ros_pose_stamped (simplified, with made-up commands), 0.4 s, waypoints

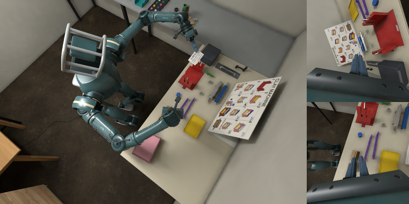R 541 -87 1036, -5 50 -86, 99 14 2, 10. L 589 312 1088, 62 -56 -55, -15 61 -78, 0. Base. Camera 560 -373 1949, -15 31 -94, 96 28 -6
right_pose: {position: {x: 0.5412, y: -0.0869, z: 1.0357}, orientation: {x: -0.632, y: -0.730, z: -0.179, w: 0.190}}
right_gripper: {position: 0.0100}
left_pose: {position: {x: 0.5893, y: 0.3117, z: 1.0879}, orientation: {x: -0.207, y: 0.856, z: -0.390, w: 0.268}}
left_gripper: {position: 0.0000}
base: {forward: 0.0000, left: 0.0000, turn_left: 0.000}

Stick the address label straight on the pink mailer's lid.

right_pose: {position: {x: 0.5411, y: -0.0871, z: 1.0357}, orientation: {x: -0.632, y: -0.730, z: -0.179, w: 0.190}}
left_pose: {position: {x: 0.5893, y: 0.3115, z: 1.0882}, orientation: {x: -0.207, y: 0.856, z: -0.390, w: 0.268}}
left_gripper: {position: 0.0002}
base: {forward: -0.0134, left: -0.0595, turn_left: -0.045}
